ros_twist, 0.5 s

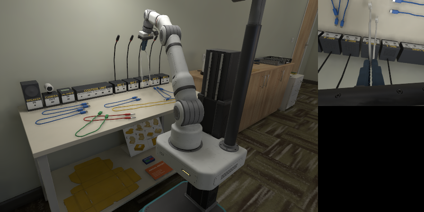R -154 -654 1157, 0 -34 -94, 98 21 -8, 4. Base. Camera 662 507 1301, -60 -70 -38, -77 63 3

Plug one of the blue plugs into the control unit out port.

twist: {linear: {x: 0.000, y: 0.000, z: 0.000}, angular: {x: 0.00, y: 0.00, z: 0.00}}
gripper: {position: 0.000}
cmd_vel: {linear: {x: 0.000, y: 0.000}, angular: {z: 0.000}}
